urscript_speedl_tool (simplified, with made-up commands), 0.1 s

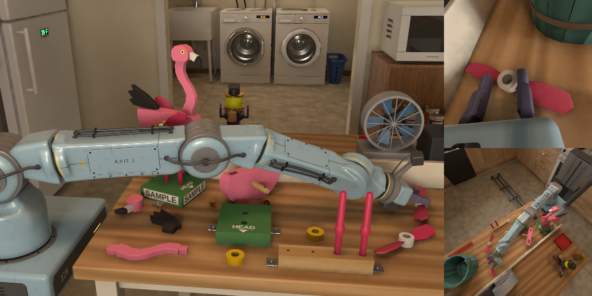R 453 492 914, 92 38 13, 14 0 -99, 37. Base. Camera 518, 0 37 93, 100 1 0

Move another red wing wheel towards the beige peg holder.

speedl(in_tool([0.000, 0.000, 0.000, 0.00, 0.00, 0.00]), a=5)
rq_move(137)
set_base([0.000, 0.000, 0.00])
